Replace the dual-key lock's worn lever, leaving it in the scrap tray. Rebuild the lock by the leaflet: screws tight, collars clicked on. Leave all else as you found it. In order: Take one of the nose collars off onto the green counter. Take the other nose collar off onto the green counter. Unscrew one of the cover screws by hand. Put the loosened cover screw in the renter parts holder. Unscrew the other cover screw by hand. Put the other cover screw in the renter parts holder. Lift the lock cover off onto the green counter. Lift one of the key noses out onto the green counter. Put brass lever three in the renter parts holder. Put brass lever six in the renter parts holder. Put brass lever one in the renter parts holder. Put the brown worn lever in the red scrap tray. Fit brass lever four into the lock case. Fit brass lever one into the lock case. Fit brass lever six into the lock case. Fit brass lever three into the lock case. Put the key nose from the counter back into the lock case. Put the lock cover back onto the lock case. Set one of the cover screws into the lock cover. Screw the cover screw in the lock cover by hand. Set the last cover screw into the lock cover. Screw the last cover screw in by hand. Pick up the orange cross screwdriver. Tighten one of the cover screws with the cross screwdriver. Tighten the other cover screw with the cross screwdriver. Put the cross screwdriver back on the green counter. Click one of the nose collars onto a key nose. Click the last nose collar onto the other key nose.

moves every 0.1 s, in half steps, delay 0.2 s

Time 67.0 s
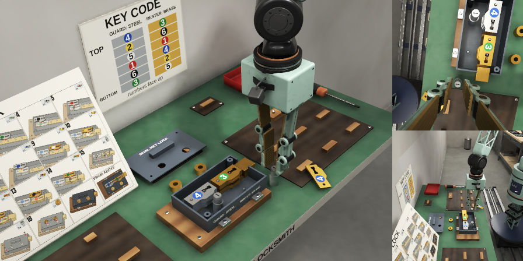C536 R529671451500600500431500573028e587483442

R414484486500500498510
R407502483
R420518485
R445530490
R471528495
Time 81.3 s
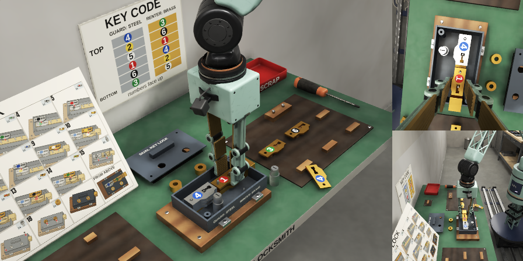C536 R504674447501600500431501573036e575496438

R500500500
hold
hold
R500500500
R500494500
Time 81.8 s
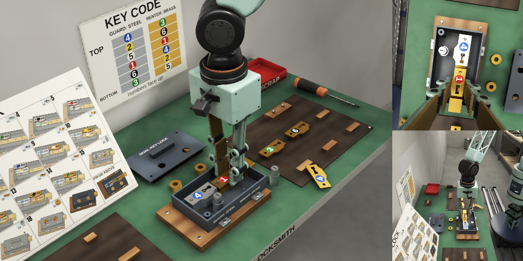C536 R504674447500600500431500573030e575495438

R500486500
R500480500
R500480500
R500480500
R502478502
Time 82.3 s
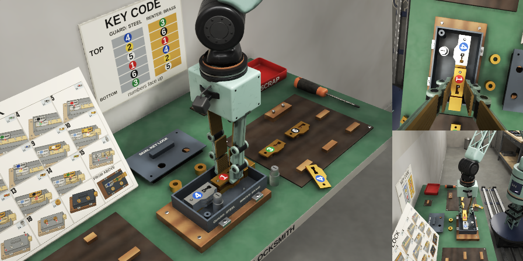C536 R504671447500600500431500573030e577493438

R517472510
R539468520
R566472535
R588484546500500498500
R599494551
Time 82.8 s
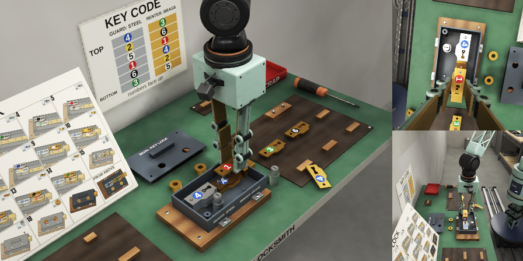C536 R509664449499600500431499573030e584486440

R601498551
R602500551
R601500553
R601500553
R599502551
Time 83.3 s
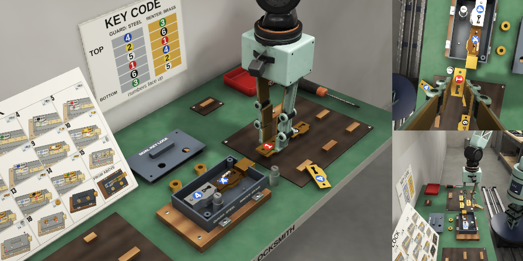C536 R532663461498600500431499573030e594478448

R599506551
R596516549
R579540541
R558564530
R532574516
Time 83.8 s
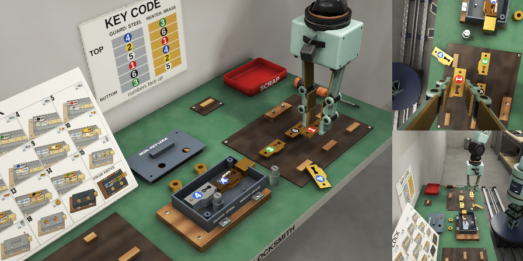C536 R561665476498600499431499573030e604473461

R513564507
R504542502
R500520500
R502504500
R500502500
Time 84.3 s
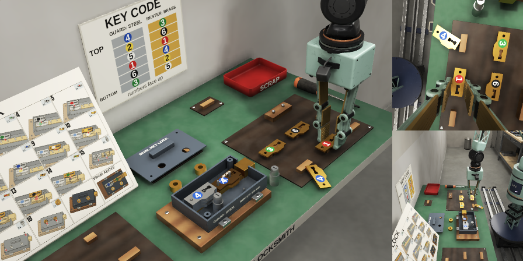C536 R567680479501600500431501573030e595482467

hold
hold
R500502500500500500512
hold
hold
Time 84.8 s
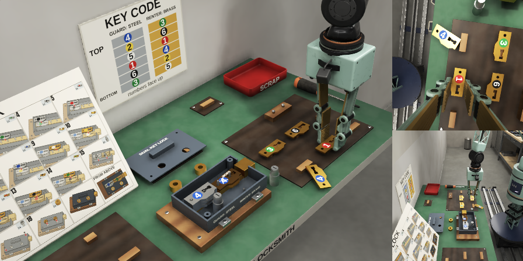C536 R567680479500600500431500573030e595482467

hold
R500492500
R500482500
R496460496
R489432493
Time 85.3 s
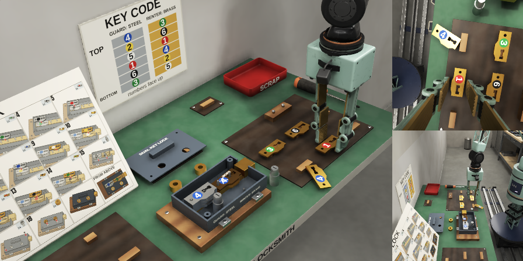C536 R567680479500600500431500573043e596481467

R472420485
R451432475
R427458464500500498496
R414480456
R406496451
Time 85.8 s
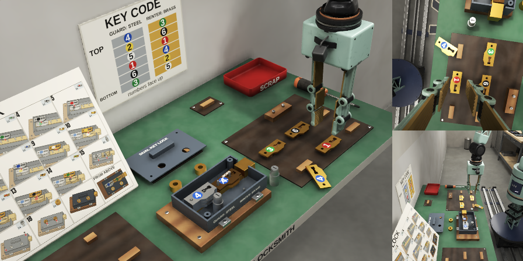C536 R561665476500600500431500573043e605471459

R401502449
R403500449
R403502449498500504500
R401504449
R402502451
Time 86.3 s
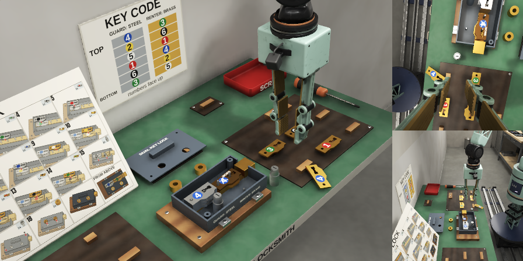C536 R535662462502600501431501573039e593478447

R404504451
R406508451
R419518457
R442528470
R470528485
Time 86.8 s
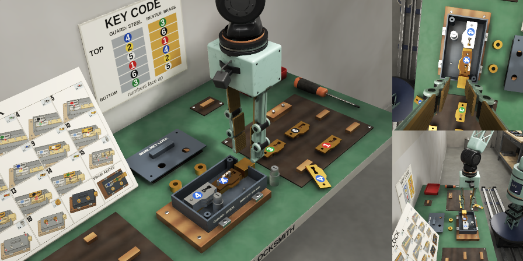C536 R510663449502600501431501573039e582488438

R489520493
R498508498
hold
R500502502
hold
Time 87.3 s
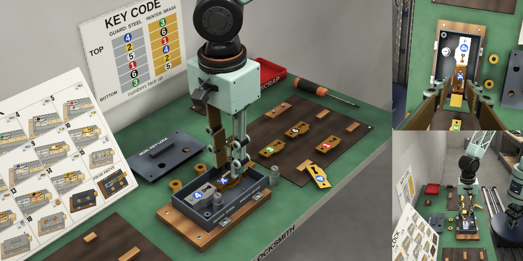C536 R504668446501600500431500573039e578492437

hold
R500506500
R498514502
R498528502
R500538502
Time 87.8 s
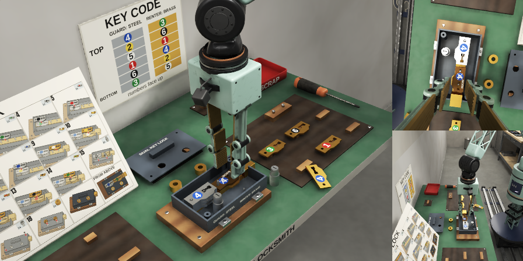C536 R504669446500600500431500573039e578493438

R500532500
R500516500
hold
hold
hold
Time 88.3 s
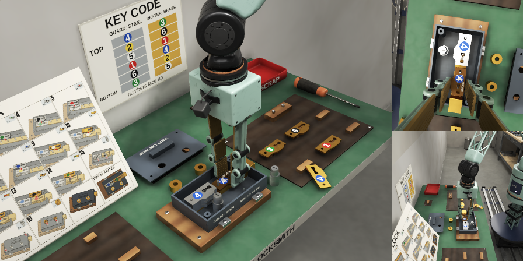C536 R504675447500600500431500573038e575496438

R498500500500500500480
hold
hold
hold
hold
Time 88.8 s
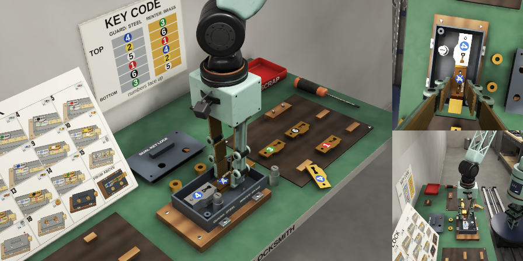C536 R504675447500600500431500573037e575496438

R500500502
hold
R500492502
R500482502
R498474500
R498474500
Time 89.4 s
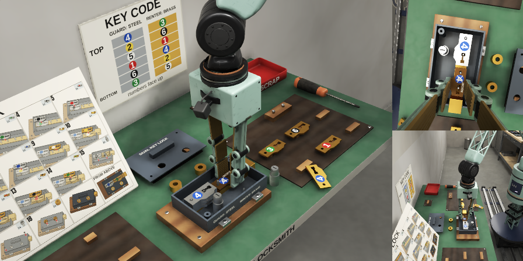C536 R504674447500600500431500572033e575495438

R500476502
R500476504
R504470518
R509464539
R516470571
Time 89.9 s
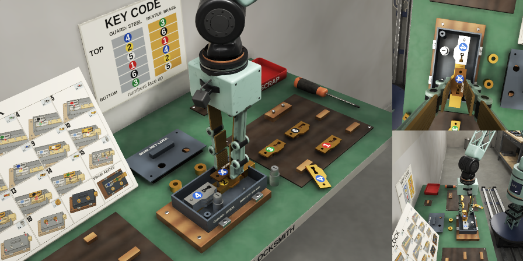C536 R504668447500600500431500573033e578492438

R521484594
R522496606
R523498608500500498500
R523500608
R523502608502498500500
